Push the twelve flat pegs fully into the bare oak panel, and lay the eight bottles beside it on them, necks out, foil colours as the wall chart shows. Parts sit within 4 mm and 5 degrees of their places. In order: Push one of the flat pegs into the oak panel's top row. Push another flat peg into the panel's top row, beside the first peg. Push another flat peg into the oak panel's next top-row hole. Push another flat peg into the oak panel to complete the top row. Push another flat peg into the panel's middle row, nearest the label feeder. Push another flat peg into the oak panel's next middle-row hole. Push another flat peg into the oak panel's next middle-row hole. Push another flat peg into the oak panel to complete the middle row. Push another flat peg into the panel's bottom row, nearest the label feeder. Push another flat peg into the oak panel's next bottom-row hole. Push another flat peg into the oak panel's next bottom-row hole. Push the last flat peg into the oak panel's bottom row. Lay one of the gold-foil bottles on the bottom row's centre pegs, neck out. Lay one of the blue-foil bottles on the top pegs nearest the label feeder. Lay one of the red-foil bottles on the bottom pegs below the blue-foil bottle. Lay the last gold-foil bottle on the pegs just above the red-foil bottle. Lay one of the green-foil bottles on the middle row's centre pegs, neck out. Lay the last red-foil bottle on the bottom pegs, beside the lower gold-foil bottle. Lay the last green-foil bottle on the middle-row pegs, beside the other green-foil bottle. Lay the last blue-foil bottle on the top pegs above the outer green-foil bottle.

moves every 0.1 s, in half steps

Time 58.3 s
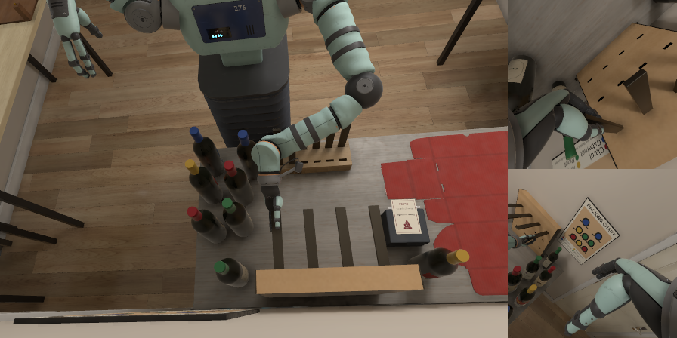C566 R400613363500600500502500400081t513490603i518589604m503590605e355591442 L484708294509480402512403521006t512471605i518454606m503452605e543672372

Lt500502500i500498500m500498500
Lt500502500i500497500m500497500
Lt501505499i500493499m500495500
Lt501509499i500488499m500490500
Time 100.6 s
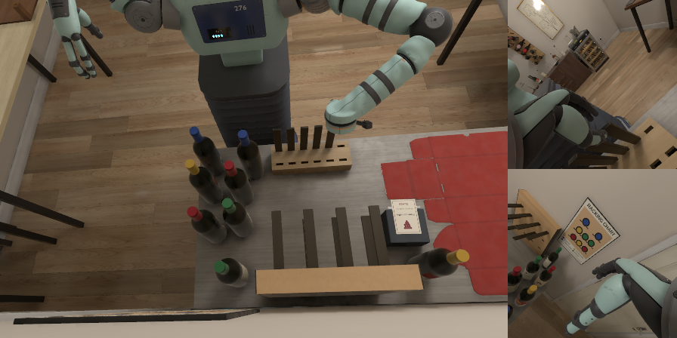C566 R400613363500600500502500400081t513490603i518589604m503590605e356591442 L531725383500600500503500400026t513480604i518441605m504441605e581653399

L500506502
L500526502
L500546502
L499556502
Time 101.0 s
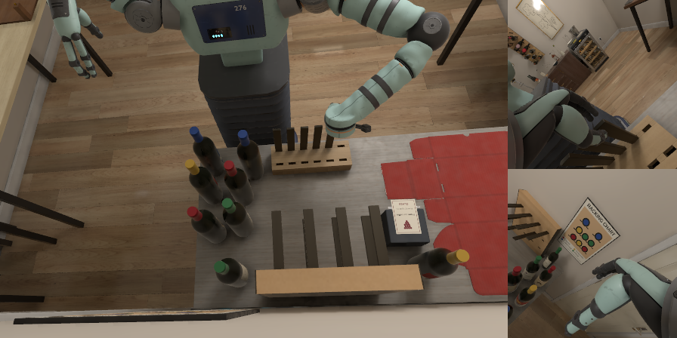C566 R400613363500600500502500400081t513490603i518589604m503590605e356591442 L531731383500600500503500400026t513480604i518441605m504441605e580657399

L499554502
L499546502
L499532504
L501514504
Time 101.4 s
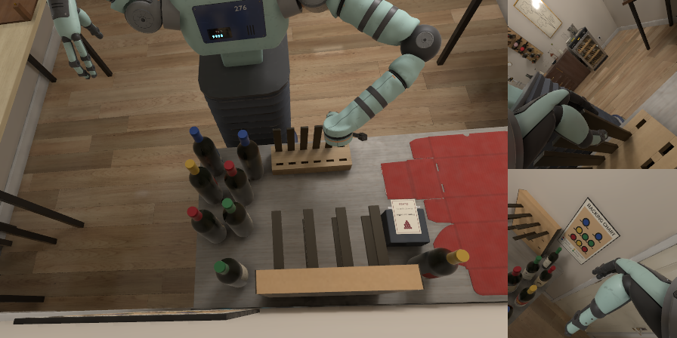C566 R401613363500600500502500400081t513490603i518589604m503590605e356591442 L531742383500600500502500400026t513480604i518441605m504441605e579665398

L500500502
hold
L499496502t500496500i500504500m500504500
hold
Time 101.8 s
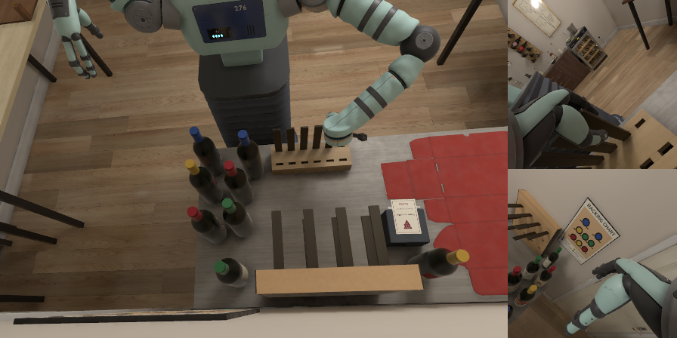C566 R400613363500600500502500400081t513490603i518589604m503590605e356591442 L531742383500600500502500400025t513480604i518442605m504442605e579665398

Lt500496500i500505500m500504500
Lt500496500i500505500m500504500
Li500505500m500504500
Lt500497500i500505500m500504500
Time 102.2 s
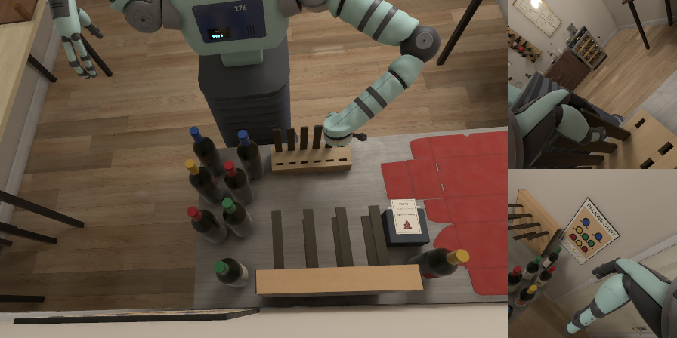C566 R400613363500600500502500400081t513490603i518589604m503590605e356591442 L531742383500600500503500400014t513475604i518448605m504448605e579665398

Lt500497500i500505500m500504500
Lt500496500i500505500m500504500
Li500505500m500504500
Lt500496500i500506500m500505500
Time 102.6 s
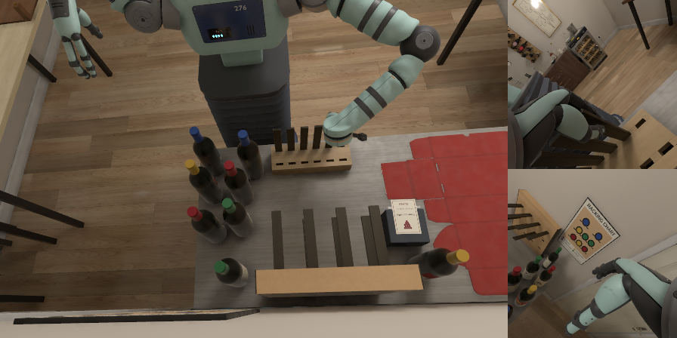C566 R400613363500600500502500400081t513490603i518589604m503590605e356591442 L531742383500600500503500400006t513472604i518453606m504452605e579665398

Lt500501500i500501499m500505500
Lt500498500i500503499m500500499
Lt500494498i500504498
hold
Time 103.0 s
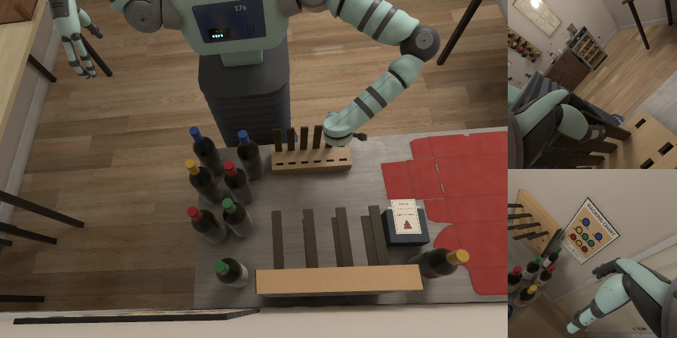C566 R400613363500600500502500400081t513490603i518589604m503590605e356591442 L531742383500600500503500400006t513472605i518455606m504454605e579665398

L500488502m500501500
L500466502
L500448498
L499436488498500500500
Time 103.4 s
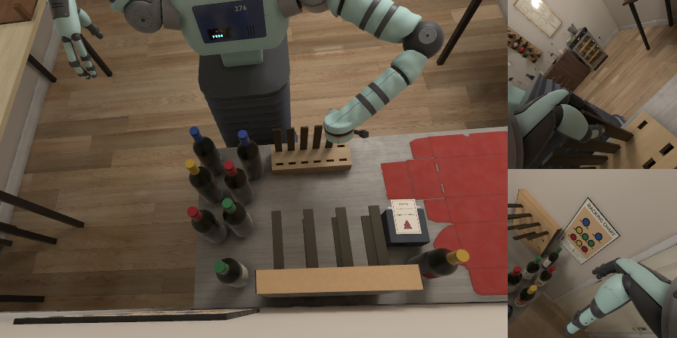C566 R401613363500600500502500400081t513490603i518589604m503590605e356591442 L531736382500600499503499400005t513472604i518455606m504454605e580661398

L500438475492500500500
L498458455480500501500
L495478444469500501500
L492488448465500500500
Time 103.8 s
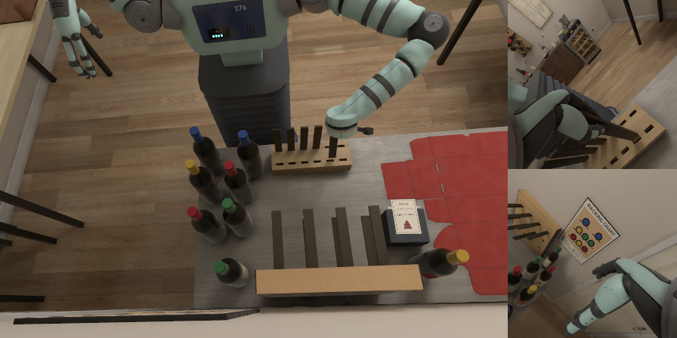C566 R400613363500600500502500400081t513490603i518589604m503590605e356591442 L531727372500599485503485401005t513472604i518455606m504453605e580655398

L488492456465500500500
L482496459465498500500
L479498462463498498500
L473500463463500498500
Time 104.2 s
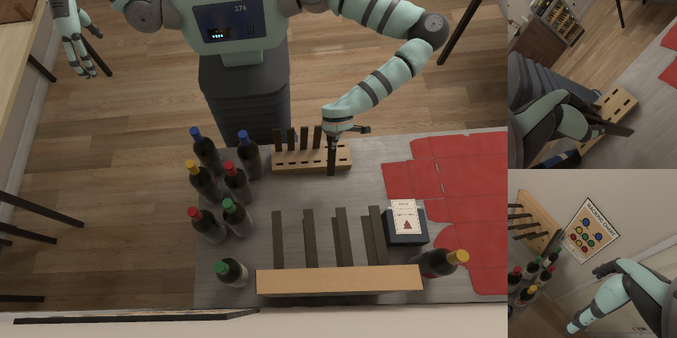C566 R401613363500600500502500400081t513490603i518589604m503590605e356591442 L528727361501591459503459409005t513472604i518455606m504453605e580657398

L469502464465500500500
L467504464463500500500
L464504469463500500500
L462506470463500500500
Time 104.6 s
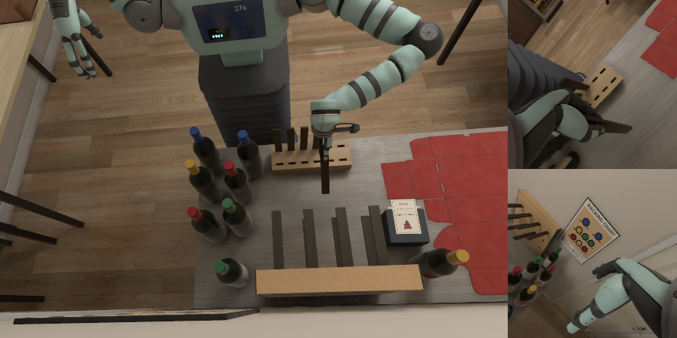C566 R400613363500600500502500400081t513490603i518589604m503590605e356591442 L521728352501577437503437423005t513472604i518455606m504453605e578661396

L462506470464500502500
L460506470463498500500
L460508470463498500500
L460508470463500500500t502494499m500502499
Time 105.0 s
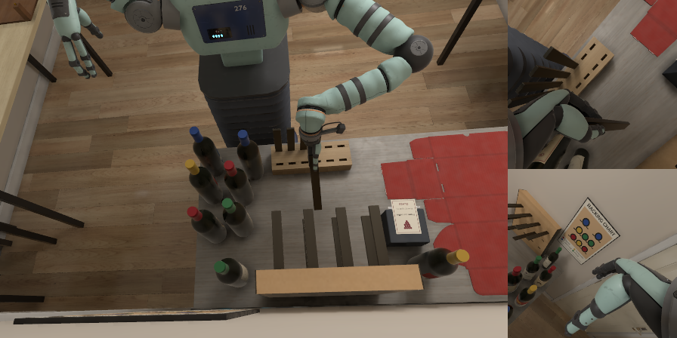C566 R400613363500600500502500400081t513490603i518589604m503590605e356591442 L512729344502558418504418442005t513472605i518455606m504453605e574669393

L460508470463500500500
L460510470463500500500
L460510470463500500500
L460508470463500500500
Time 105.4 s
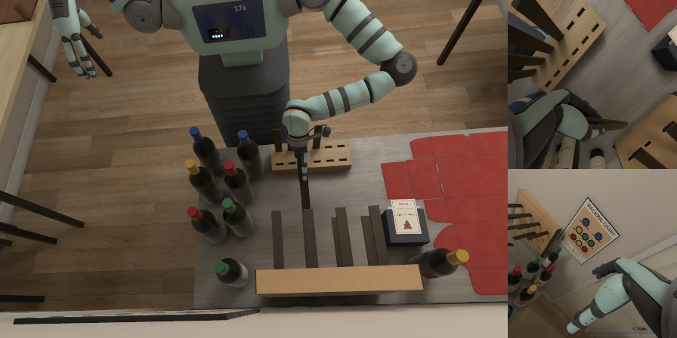C566 R400613363500600500502500400081t513490603i518589604m503590605e356591442 L504731336502534406504406466005t514472605i518455606m504454605e567679391

L462508468463500500500
L462510468463500500500
L462510468463500500500
L464510467463500500500
